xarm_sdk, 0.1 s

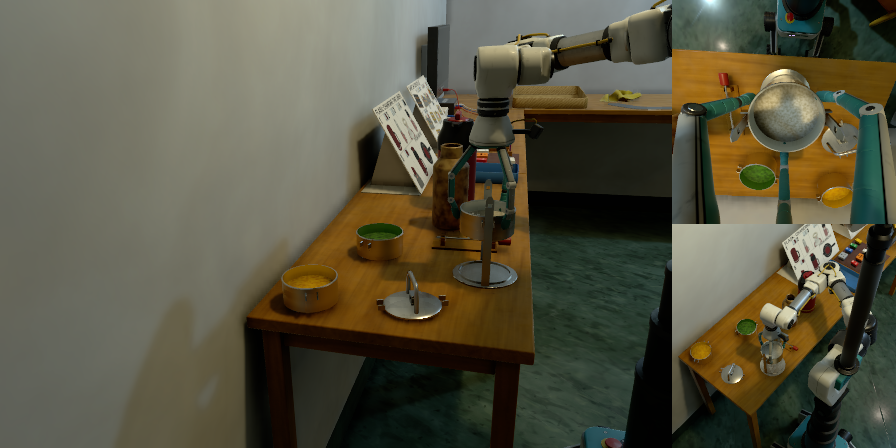R 383 -60 136, -2 0 -100, 44 90 -1, 103, tips 0 -54 200, 51 30 200, -52 31 200. Camera 333 1051 523, 30 -89 -35, -95 -31 -4
arm.set_servo_cartesian([383.1, -60.2, 135.8, -179.6, -0.8, 154.1])
arm.set_gripper_position(500)
arm.move_thumb(0.0, -53.8, 199.6)
arm.move_index(51.1, 30.1, 199.8)
arm.move_middle(-52.1, 30.8, 199.7)

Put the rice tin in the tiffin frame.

arm.set_servo_cartesian([382.0, -60.2, 77.7, -179.8, -0.6, 154.1])
arm.set_gripper_position(426)
arm.move_thumb(0.0, -43.8, 199.4)
arm.move_index(27.1, 20.6, 197.8)
arm.move_middle(-28.7, 20.2, 197.7)
